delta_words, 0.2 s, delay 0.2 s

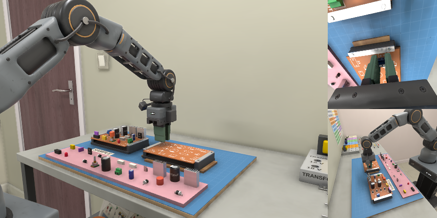R -9 235 827, 0 100 0, 60 0 80, 14. Base. Camera 306, 0 17 99, 100 1 0

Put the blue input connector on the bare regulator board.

R left 2 down 3 away 1 tipaway 0 close 14 B500500500
